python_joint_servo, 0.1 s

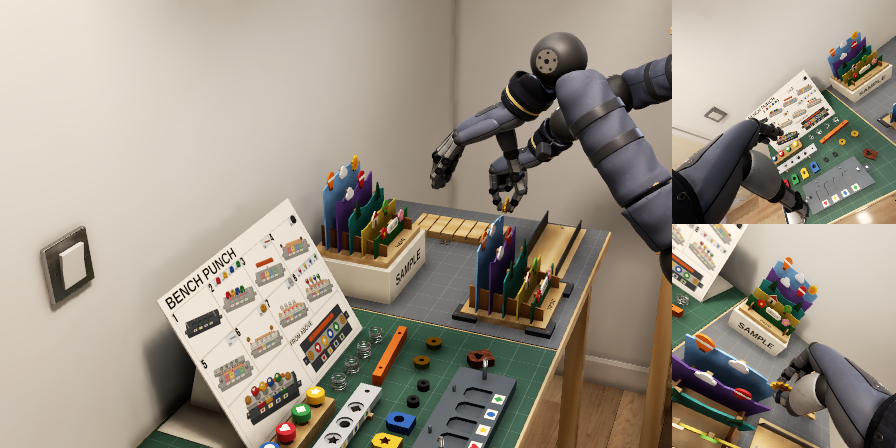R joints 61 20 -81 112 23 -95 83, 496 -1 185, 6 -1 -100, 100 -2 6, 0, tips 15 36 124, 16 55 125, 7 45 63, -10 43 56, -22 41 51. L joints 3 73 39 118 79 -100 17, 404 460 431, 0 0 -100, -100 0 0, 96, tips 15 12 123, 21 -106 124, 4 -106 125, -13 -107 122, -28 -104 102. Torso joints 812. Base. Camera 50 1599 929, 42 -80 -43, -89 -45 -4
right.servo_j([1.061, 0.354, -1.418, 1.947, 0.405, -1.660, 1.455])
right.gripper.move(0.000)
right.move_thumb(0.015, 0.036, 0.124)
right.move_index(0.016, 0.055, 0.125)
right.move_middle(0.007, 0.045, 0.063)
right.move_ring(-0.010, 0.043, 0.056)
right.move_little(-0.022, 0.041, 0.051)
left.servo_j([0.058, 1.270, 0.674, 2.061, 1.379, -1.744, 0.295])
left.gripper.move(0.096)
left.move_thumb(0.015, 0.012, 0.123)
left.move_index(0.021, -0.106, 0.124)
left.move_middle(0.004, -0.106, 0.125)
left.move_ring(-0.013, -0.107, 0.122)
left.move_little(-0.028, -0.104, 0.102)
torso.move(0.812)
base.move(0.000, 0.000, 0.000)

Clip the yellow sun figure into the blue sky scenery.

right.servo_j([1.060, 0.330, -1.420, 1.912, 0.397, -1.647, 1.451])
right.move_thumb(0.016, 0.047, 0.120)
right.move_index(0.018, 0.044, 0.121)
right.move_ring(-0.010, 0.042, 0.056)
right.move_little(-0.021, 0.040, 0.052)
left.servo_j([0.059, 1.271, 0.674, 2.062, 1.380, -1.744, 0.297])
